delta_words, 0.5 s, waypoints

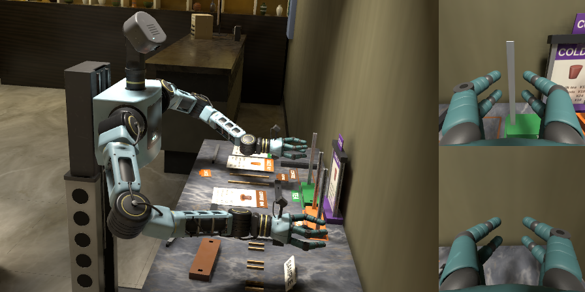R 304 620 1076, 99 3 -12, -12 -1 -99, 33, tips 18 -25 130, 19 25 131, -19 25 131, -19 -25 131. L 366 609 1713, 100 0 -9, -9 4 -99, 34, tips 18 25 131, 19 -25 131, -19 -25 131, -19 25 131. Base. Camera 782, 2 34 94, 100 -5 0

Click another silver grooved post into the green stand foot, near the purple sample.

R right 0 open 1t500500500i500501500m500500500r500500499 L left 8 tipaway 0 close 1t500501500i500500500m500500500r500500500 B500500500
